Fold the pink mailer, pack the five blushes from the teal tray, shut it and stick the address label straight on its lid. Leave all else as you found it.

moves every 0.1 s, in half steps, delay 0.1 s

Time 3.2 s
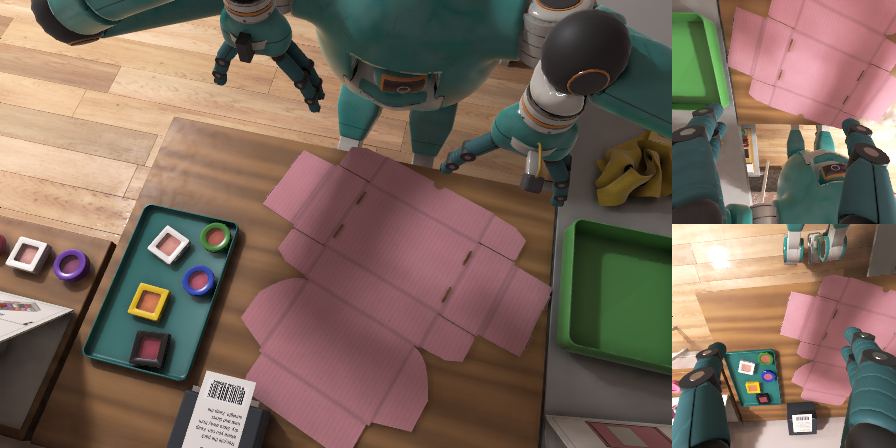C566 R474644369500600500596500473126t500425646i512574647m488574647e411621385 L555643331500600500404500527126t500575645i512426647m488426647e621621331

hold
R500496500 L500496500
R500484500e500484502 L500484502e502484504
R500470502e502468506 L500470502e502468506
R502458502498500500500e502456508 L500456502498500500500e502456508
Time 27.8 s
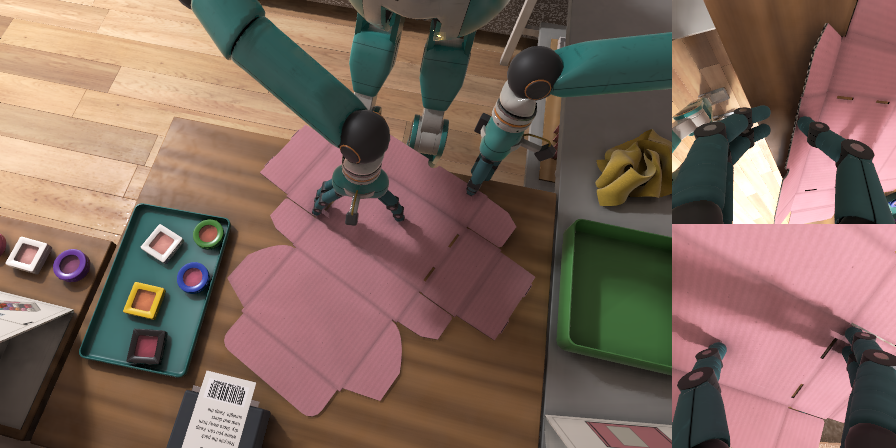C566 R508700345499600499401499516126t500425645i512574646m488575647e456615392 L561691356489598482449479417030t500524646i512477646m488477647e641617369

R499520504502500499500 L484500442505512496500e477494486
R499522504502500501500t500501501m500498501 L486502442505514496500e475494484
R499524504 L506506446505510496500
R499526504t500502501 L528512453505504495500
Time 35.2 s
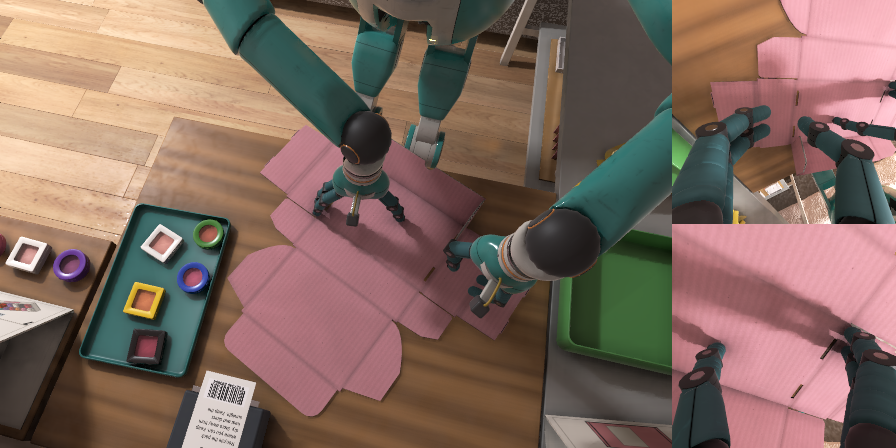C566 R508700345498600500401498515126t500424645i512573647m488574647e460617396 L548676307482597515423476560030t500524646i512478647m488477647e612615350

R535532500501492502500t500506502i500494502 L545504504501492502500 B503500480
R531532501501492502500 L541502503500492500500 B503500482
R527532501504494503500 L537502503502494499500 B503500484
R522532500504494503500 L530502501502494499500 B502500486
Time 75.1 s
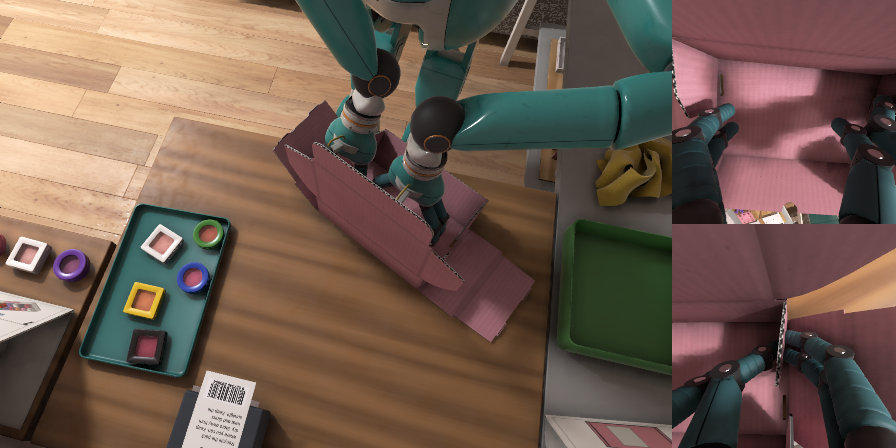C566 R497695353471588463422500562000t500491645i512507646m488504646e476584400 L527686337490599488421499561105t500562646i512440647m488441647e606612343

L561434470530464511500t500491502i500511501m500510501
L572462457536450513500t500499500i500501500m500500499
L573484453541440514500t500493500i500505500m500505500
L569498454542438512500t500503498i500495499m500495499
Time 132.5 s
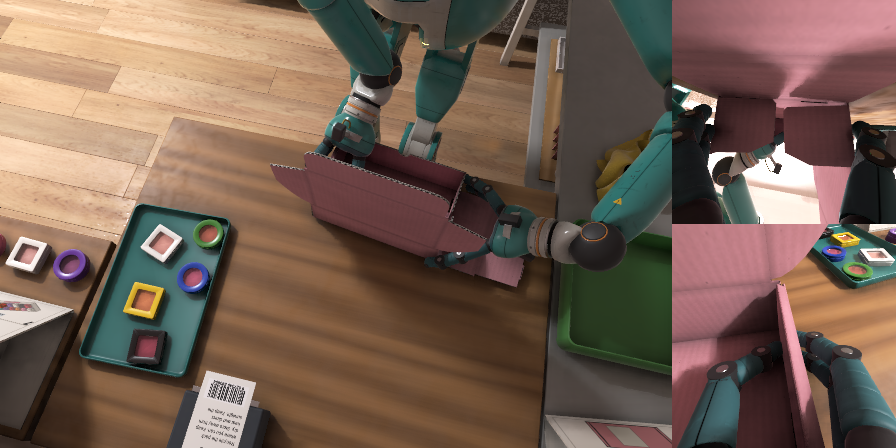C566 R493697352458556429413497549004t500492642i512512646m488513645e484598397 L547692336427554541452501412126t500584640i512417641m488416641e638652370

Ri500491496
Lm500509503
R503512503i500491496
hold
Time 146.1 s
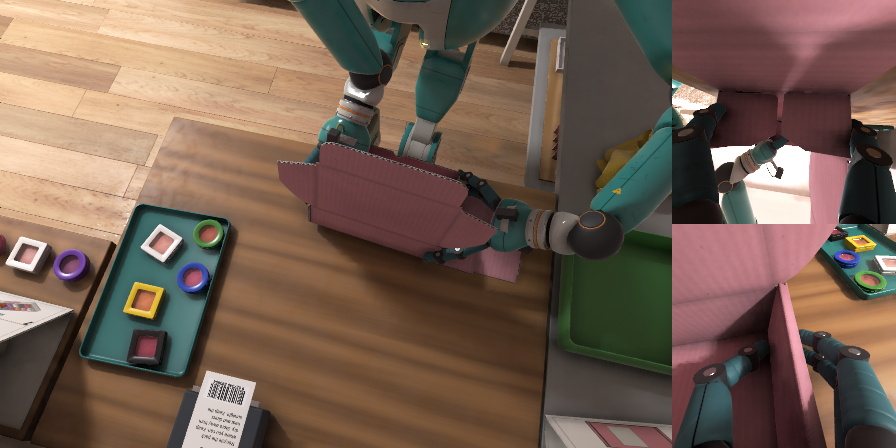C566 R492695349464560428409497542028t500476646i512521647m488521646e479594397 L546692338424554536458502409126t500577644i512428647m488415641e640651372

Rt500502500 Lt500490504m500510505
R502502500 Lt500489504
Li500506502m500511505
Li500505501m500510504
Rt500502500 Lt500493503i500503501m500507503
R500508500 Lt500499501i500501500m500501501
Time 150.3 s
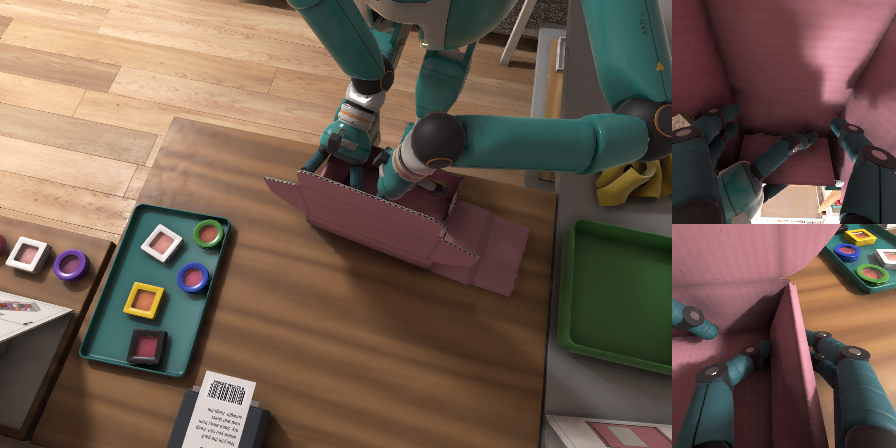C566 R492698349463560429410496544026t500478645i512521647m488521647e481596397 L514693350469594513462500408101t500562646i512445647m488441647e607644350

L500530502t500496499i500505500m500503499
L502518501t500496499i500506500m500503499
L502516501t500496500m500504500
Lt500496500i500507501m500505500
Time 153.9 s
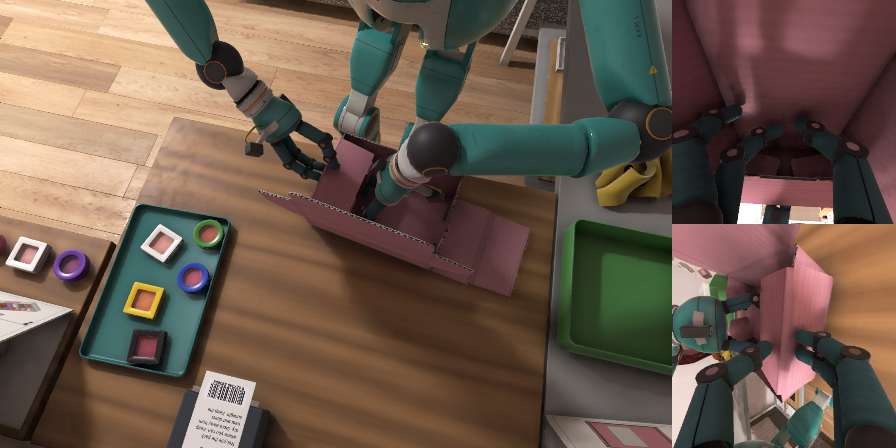C566 R493685360567563460436576513024t500479645i512520646m488521647e424594424 L514697350469594515461502408032t500519646i512447645m488492647e607646351

R493504498501496487500t500504500m500500499 Lt500494500m500503500
R498508499t500499500m500499499 Lt500494500
R502510500t500504499i500496499m500495499 Lt500494500
R501510498 Lt500494500
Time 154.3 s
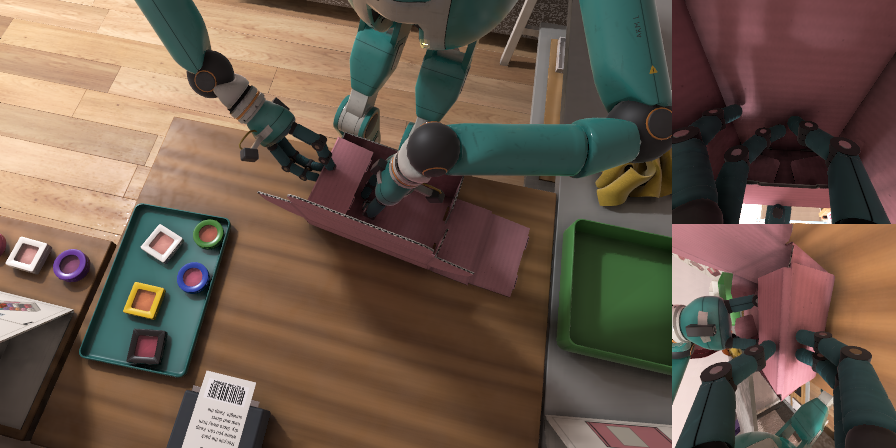C566 R492686360572558462442580512021t500482645i512521646m488520646e424596424 L514697350469594515461502408024t500512646i512447645m488496647e607646351

hold
Lt500492496i500511502m500506497
Rm500498500 Lt500484491i500519501m500513494
Rt500505498i500499500 Lt500479487i500525500m500517491
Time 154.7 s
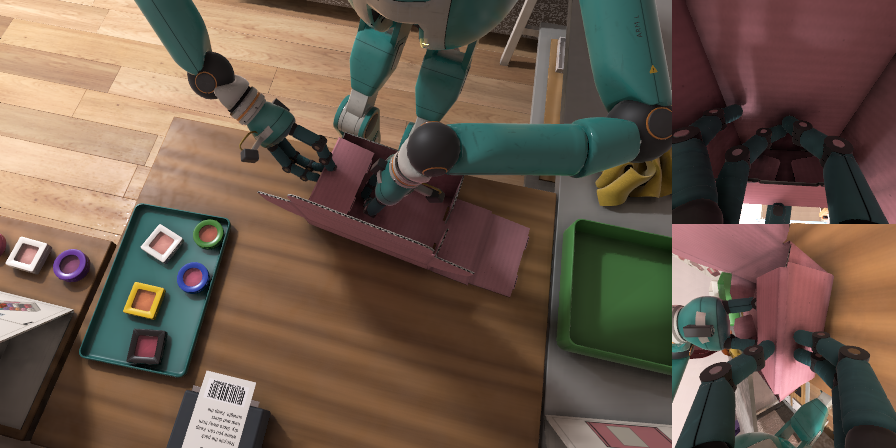C566 R492687360572558462442580512020t500481645i512519646m488518646e424597424 L514697351469594515461502408016t500505644i512448645m488497646e607646351

Lt500482489m500516491
Lt500487492
Li500522500m500515492
R501506498
R501508498
R501510498
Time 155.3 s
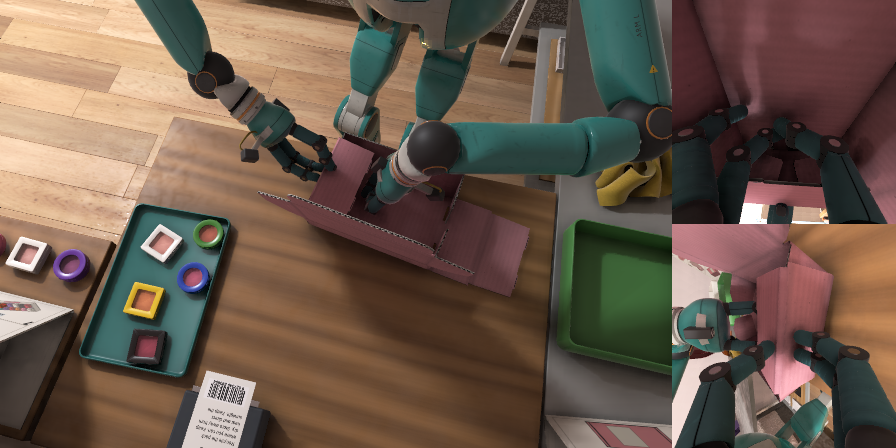C566 R492687360572558462442580512020t500481645i512519646m488518646e424597424 L514697351470594515461503408005t500498641i512453645m488499645e607646351

R503512497
R503514497
R501516498
R501516498
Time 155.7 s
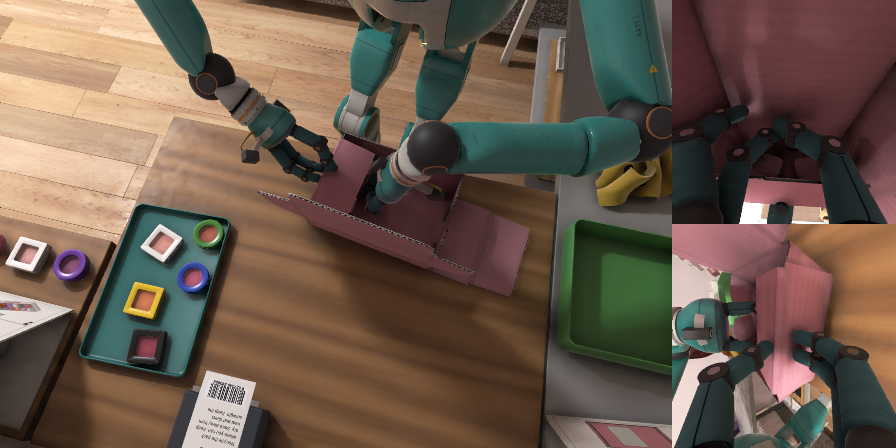C566 R492687360572558462442581512021t500479646i512518646m488516645e424597424 L514697351470594515461503408004t500498641i512454646m488499645e607646351

Rt500508498i500499500m500502501
Lt500488493
hold
hold
R502514500
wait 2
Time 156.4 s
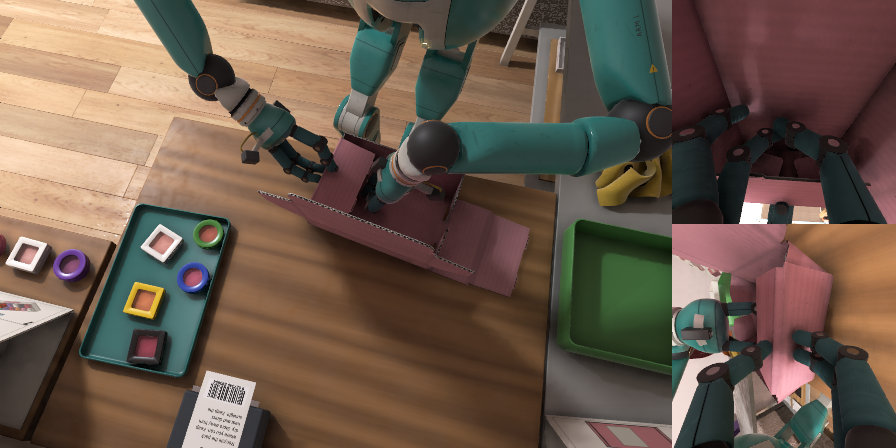C566 R492688360572557461442581512022t500478646i512517646m488517646e423598424 L514697351470594515461503408004t500497641i512454645m488499645e607646351

hold
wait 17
L502498491t500491494i500519499m500513493
L505476488495500505500t500505500i500517500m500498498
Ri500501500m500498499 L521438484499500511500t500523504i500506501m500480501
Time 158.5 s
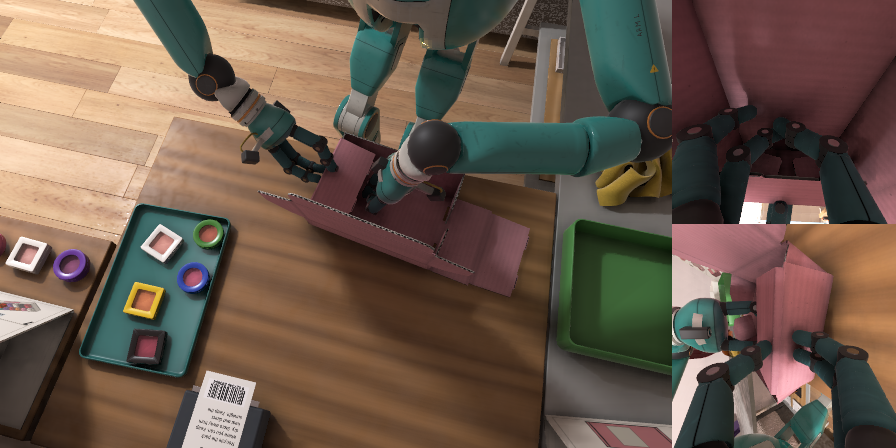C566 R492688360572557461442581512022t500478646i512517645m488518646e423598424 L514696351469594514462502408000t500497641i512467645m488498645e607646351

L542410479503500514500t500535504i500498501m500475501
L565410471507500519500t500530504i500497501
L580426465510500524500t500517501m500483500
Rm500499500 L595458459513500528500m500490500
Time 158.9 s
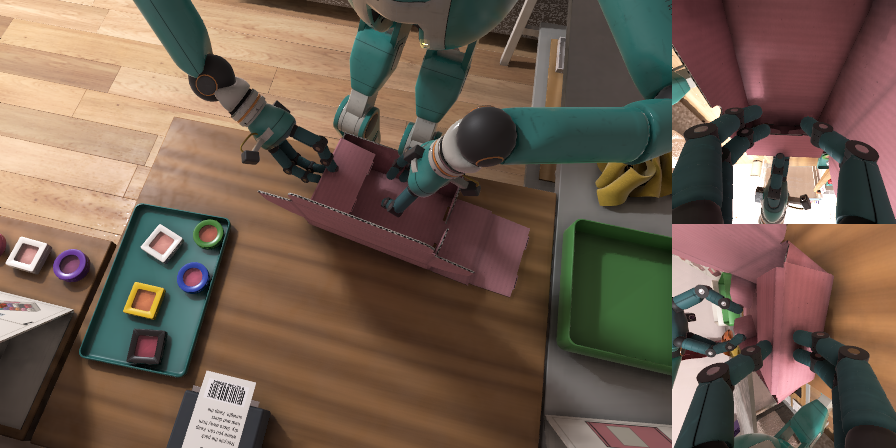C566 R492688360573557461442581511022t500478646i512518645m488518645e423598424 L525678346458589517462499408041t500530645i512468646m488475646e619638352

L607490457514500531500e609482565
L612510453515500533500e594496571
L608522452515500535500t500501500e570512565
Ri500499500 L588554455518500539500
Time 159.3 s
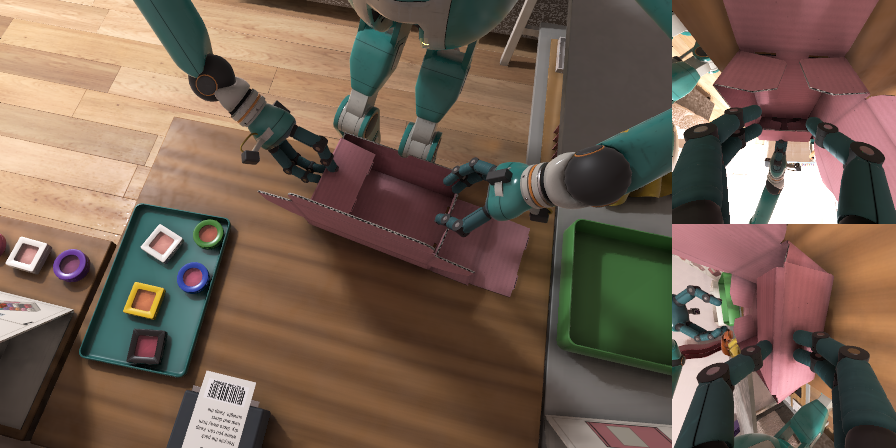C566 R492688360572557461442581511022t500479646i512518645m488518645e423598424 L547675337439575525462500408049t500533645i512468647m488468646e642633364

L564580461519500541500
L533562477511500528500
hold
hold
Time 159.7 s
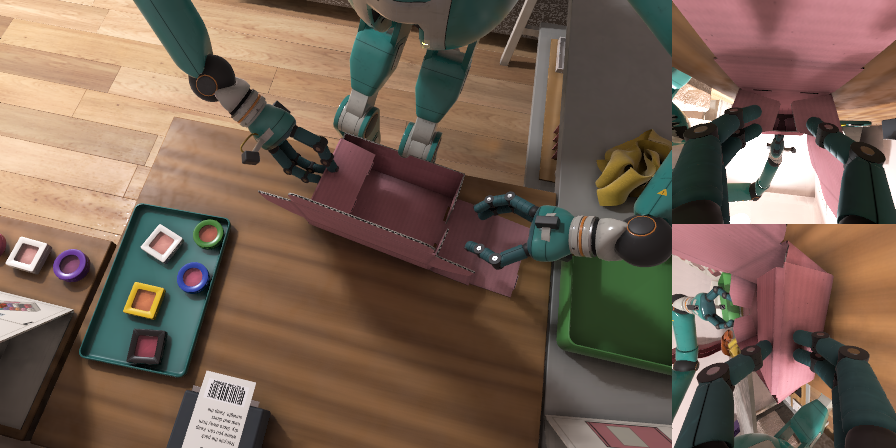C566 R492688360572557462442581512022t500478646i512518645m488518645e423598424 L558686330423555532462500408050t500534645i512468647m488467646e645645373

hold
Rt500509497
hold
Lt500504501i500496501m500496501
Lt500522502i500478502m500478502
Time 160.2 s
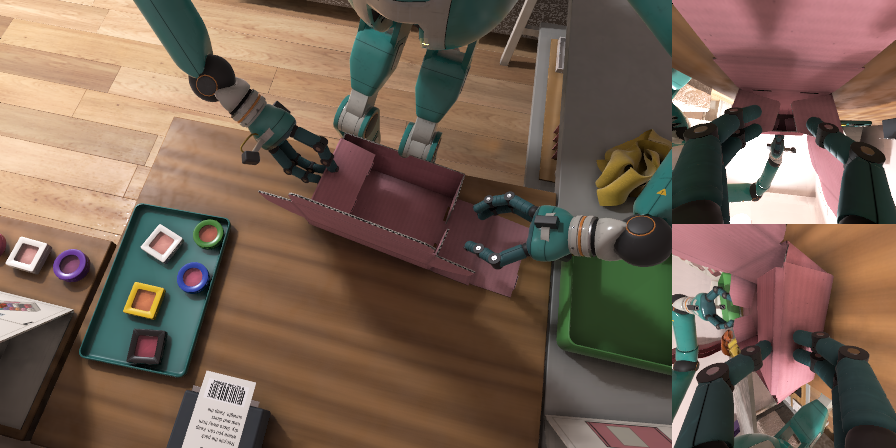C566 R492688360572557462442581512022t500478646i512518645m488517645e424598424 L557686330423556532462500408050t500534645i512467647m488467646e645645373

Lt500544495i500454495m500459497
Lt500554485i500450490m500445487
Lt500545480i500456483m500454483
Lt500526484i500472485m500470484
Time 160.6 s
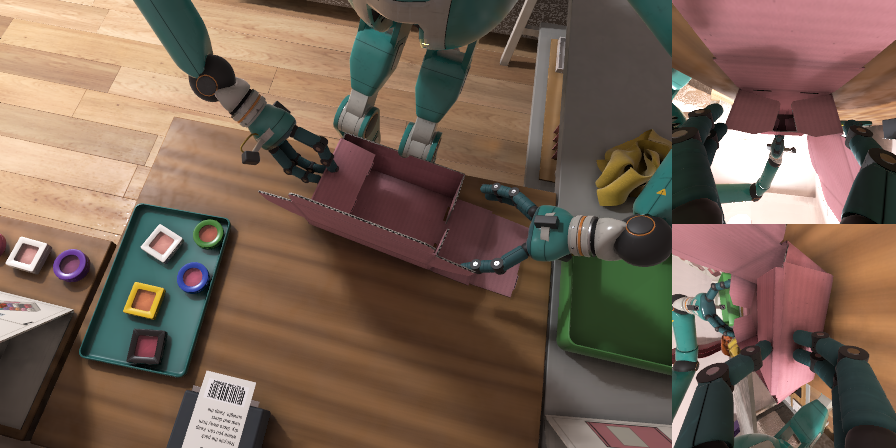C566 R492688360572557462442581512022t500478646i512518645m488517645e424598424 L557686330423556532462500408126t500584639i512420642m488418642e645645373

Lt500512491i500484489m500486490
hold
hold
L481518505500500502500
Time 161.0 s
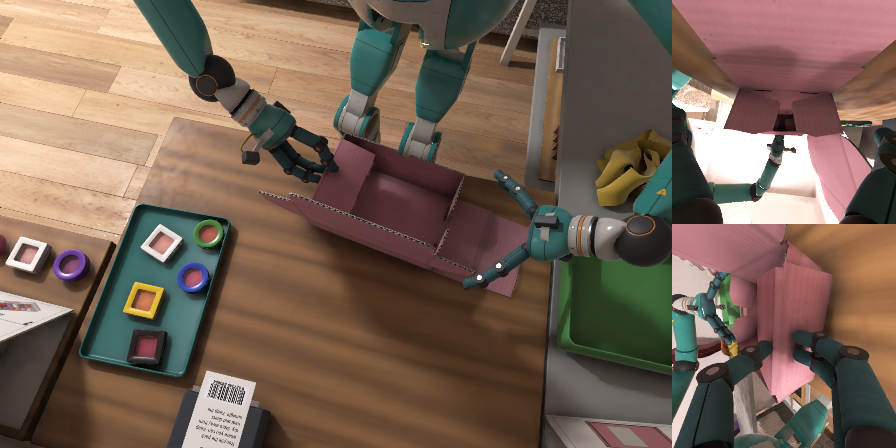C566 R492688360572557462442581512022t500478646i512518645m488517645e424598424 L557686330423556532462500408126t500601627i512398629m488398629e645645373

L462534512
L456532515502500501500
L462522514
L468516512
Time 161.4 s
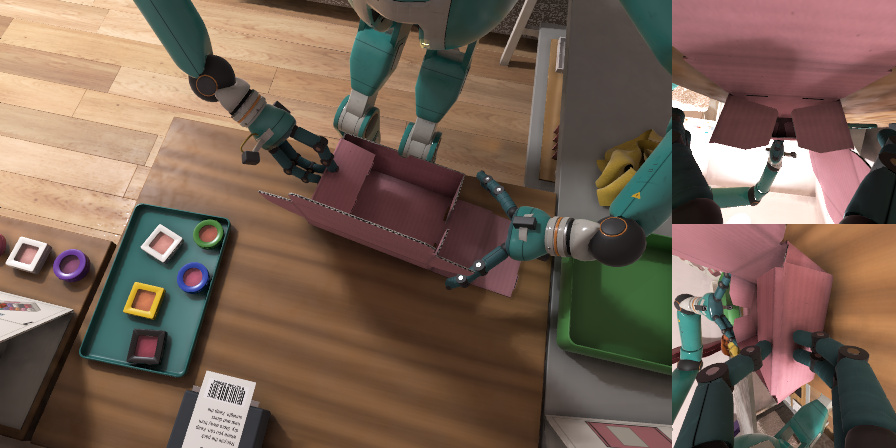C566 R492688360572557462442581512022t500478646i512518645m488517645e424598424 L550691333423555532462500408126t500602626i512398629m488398629e642649373

L469510510
L469508510
Rm500500501 L471508509
L481506507
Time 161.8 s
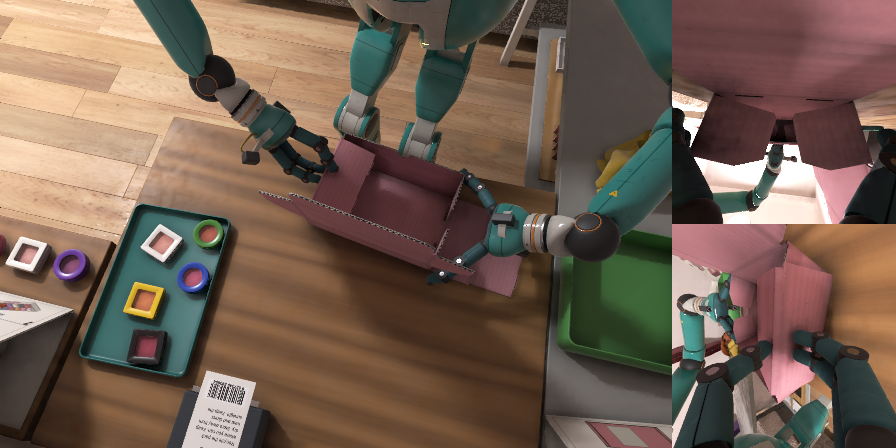C566 R492688360572557462442581512022t500478646i512518645m488517645e424598424 L544694335423555532462500408126t500602626i512398629m488397629e640652372

hold
Lm500502502
hold
Lt500496503i500505503m500507505
Lt500488510i500513508m500516510
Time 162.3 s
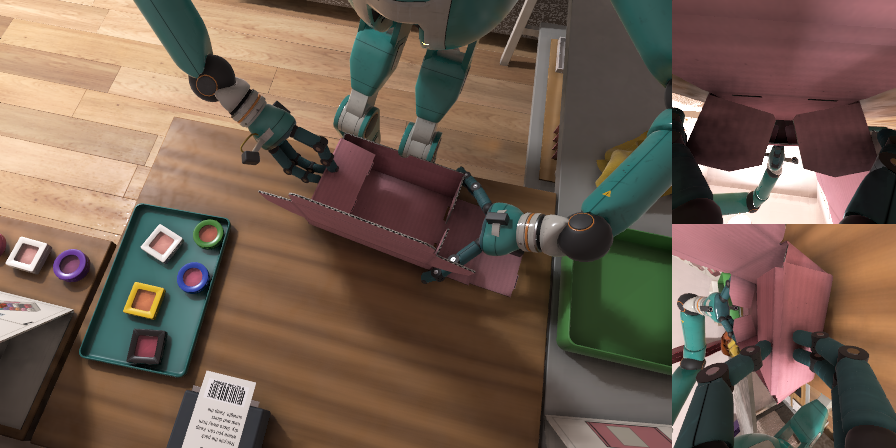C566 R492688360572557462442581512022t500478646i512518645m488517646e424598424 L542694336423555533461501408126t500602626i512398629m488395627e638652371

L496500499t500488510m500502501
Lt500487510i500511507
Lt500501499i500510507
L495502503t500500499i500507505m500500501
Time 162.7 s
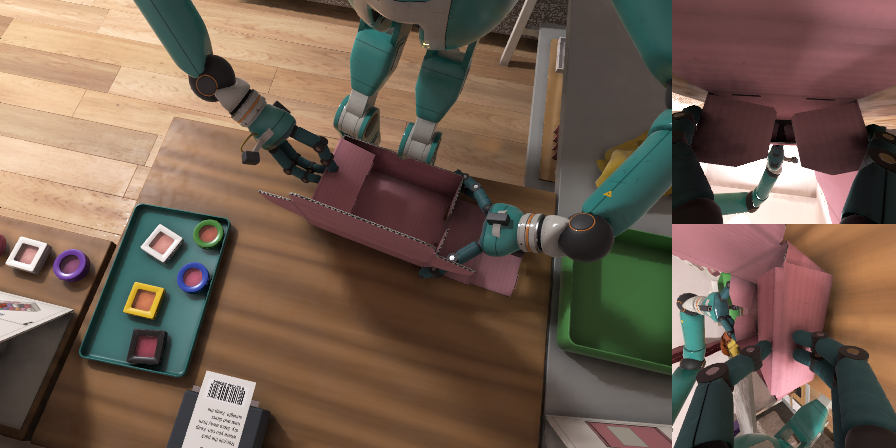C566 R492688360572557462442581512022t500478646i512518645m488517646e424598424 L543694335423555532461500408126t500593634i512411637m488400630e638652371

L493500504500500500500t500490506i500506503m500507505
Lt500479511i500511504m500515509
Lt500473514i500516507m500519512
L493500504i500517507m500514509
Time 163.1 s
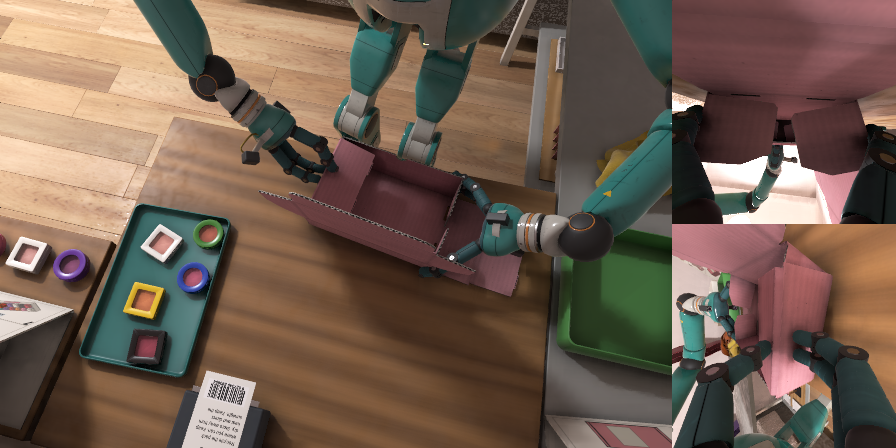C566 R492688360572558462442581512022t500478646i512517645m488517645e424598424 L542694335423555532462500408126t500588636i512414639m488406634e639652371

Rt500508498m500499500 L493500504t500481508i500519508m500511505
Lt500483507i500522509m500512505
hold
Lm500508504
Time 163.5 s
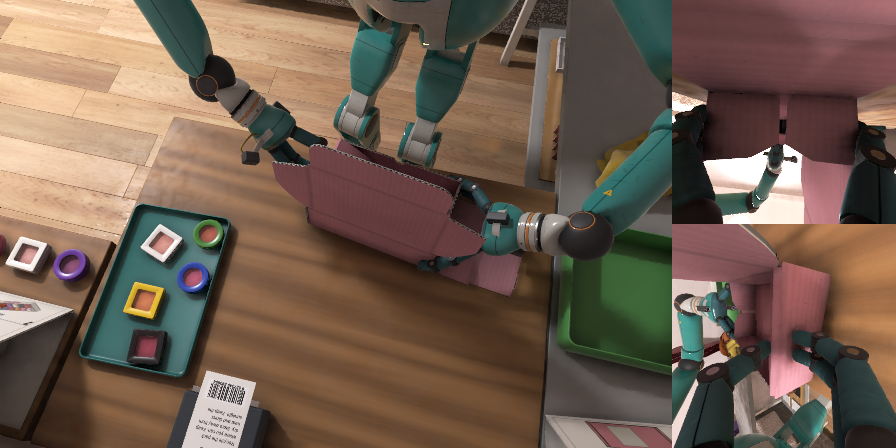C566 R492688360572558462442580512022t500478646i512517645m488517645e424598424 L542694336423555532462500408126t500580641i512417641m488414638e639652371

Li500522508
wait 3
R502510500499500494500 Li500523508m500506503
R500508500495500489500
R500508500494500485500 L492502502
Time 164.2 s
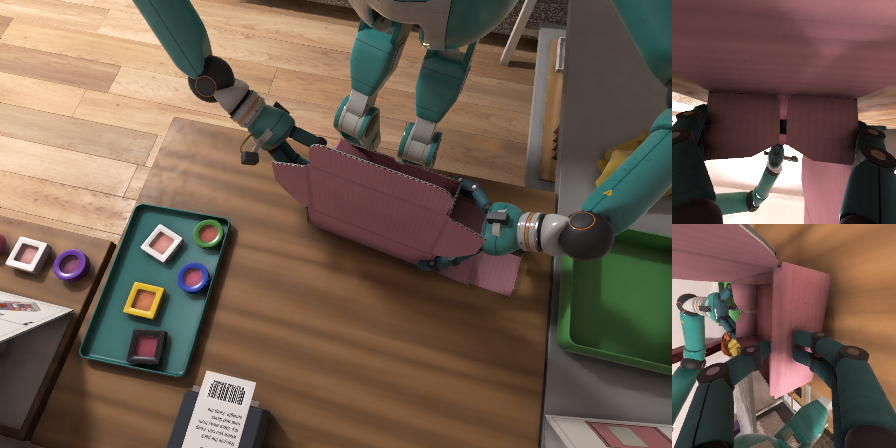C566 R492688360573556461444582511022t500478646i512517645m488517645e423599424 L542694336423555532461500408126t500581641i512417641m488414638e639652371

R498508500494500485500 L494502501i500524509
R500508500495500489500
R500510500496500493500
R502514500 L496502501
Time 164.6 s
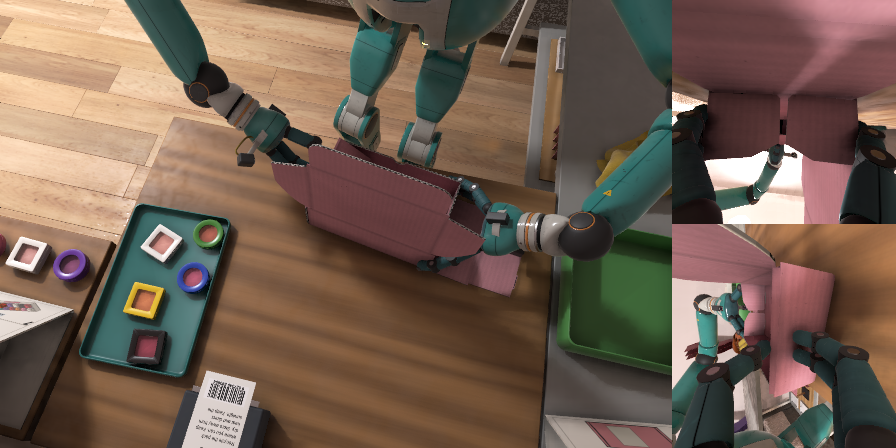C566 R491688360578548459451587508023t500477646i512518645m488517645e420605427 L542694336423555532461500408126t500581641i512417641m488414638e639652371

R502516500t500511496i500498499m500497500 Lt500483507i500526509m500505503
R502518500
R502520500t500514496i500498500m500497500 L496502501
hold
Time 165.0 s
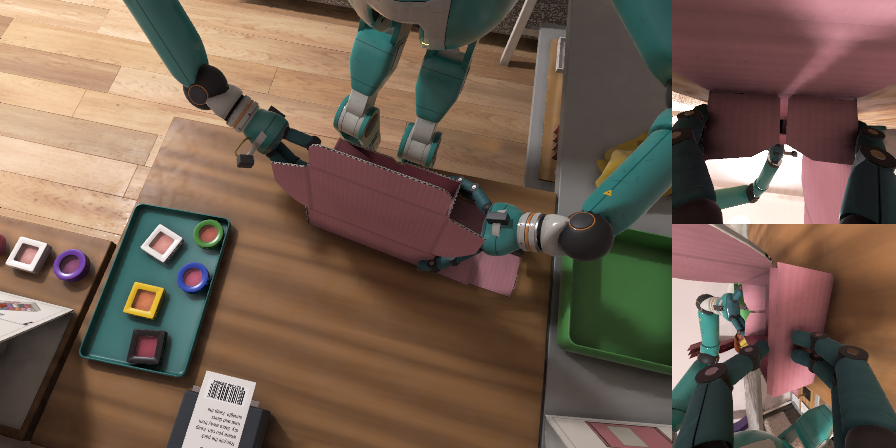C566 R491689360579546459452587507023t500475646i512516644m488515644e420606427 L542694336423555532461500408126t500581641i512418641m488414638e639652371

R504518499t500517495i500497500m500497501
Lt500483506i500527509m500504502
Rt500519493i500497499m500497500 L496502501
hold
Rt500521493i500496499m500496500
R504514499t500522493i500495499m500495500
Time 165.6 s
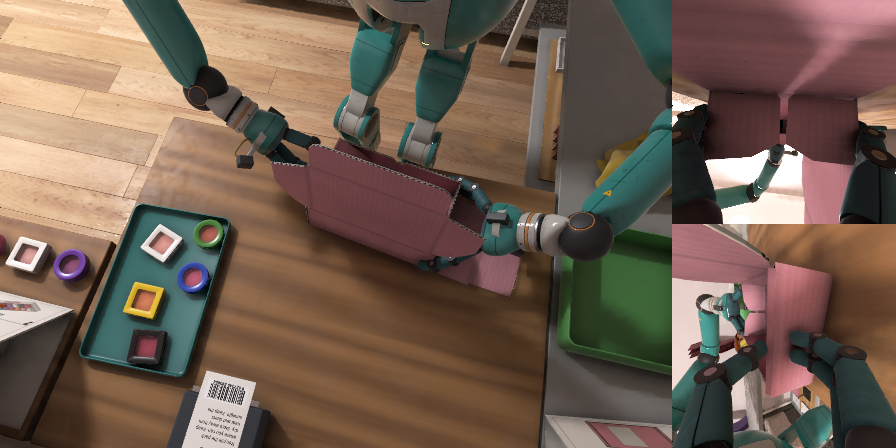C566 R491690360579546459452588507023t500474646i512514644m488513643e420607427 L542694336423555533461500408126t500580641i512418641m488414638e638652371

R504506499t500523492m500495499 Lt500484506i500528509
R506498499502498500500t500524492i500494498m500494499
R506490499
R506484500t500523491i500491497m500491497
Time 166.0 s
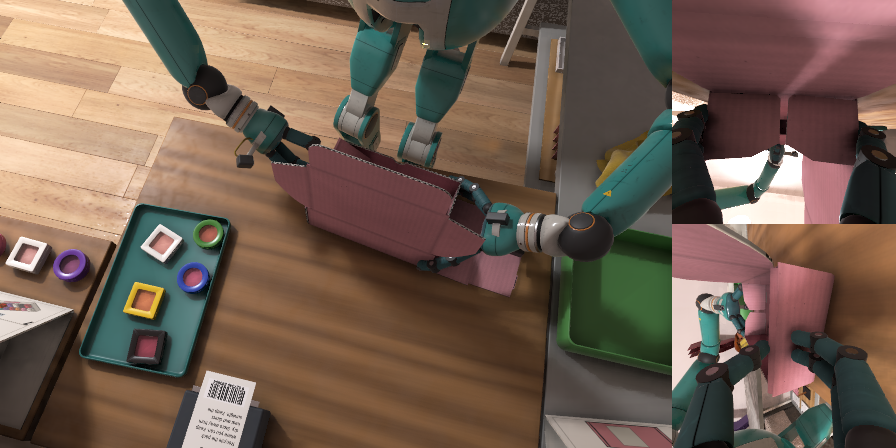C566 R491689360579547460452587507022t500477646i512516645m488516645e420606427 L542694336423555533461500408126t500581641i512418641m488414638e639652371

R504484499497498497500t500523491i500489497m500488496 Li500530509m500503501
R502492500496496493500t500516493
R502500500496498491500t500507497m500493498
R500504500t500506498m500494499
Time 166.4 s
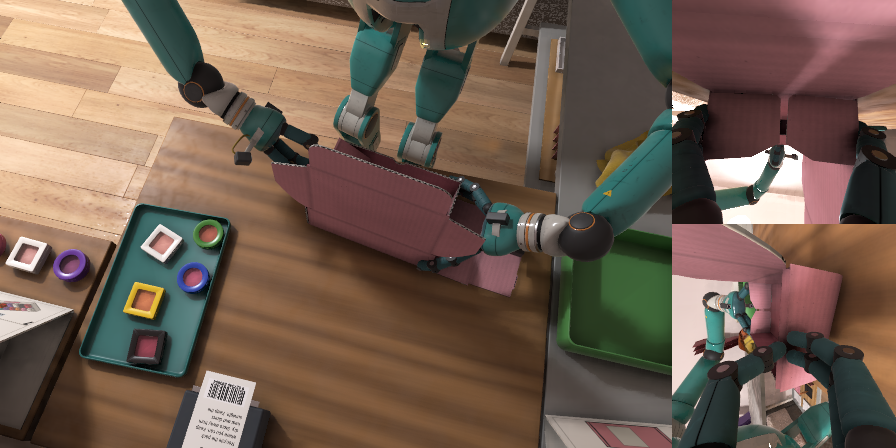C566 R491686360580544460454589506000t500494641i512511644m488509643e420604427 L542694336423555533461500408126t500581641i512418641m488415638e639652371

R502506501500500500500t500507497i500493498
R502508501501500506500t500505498i500496499m500496500
R506510500505500511500t500503499i500500501m500499500
R506512500508502515500t500501500i500503502m500501501 Lt500485506i500531509m500502501
